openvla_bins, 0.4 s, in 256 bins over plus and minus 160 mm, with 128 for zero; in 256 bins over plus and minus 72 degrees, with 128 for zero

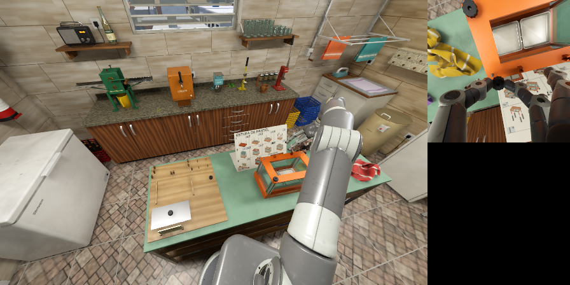R 564 22 884, -3 70 72, -99 -10 6, 19, tips 0 -23 175, 30 94 176, 0 19 178, -30 95 175. Base. Camera 935, 0 -70 -72

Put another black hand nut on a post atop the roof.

140 131 134 128 106 105 7 128 128 128 128 128 128 128 128 128 128 128 128 128 128 128
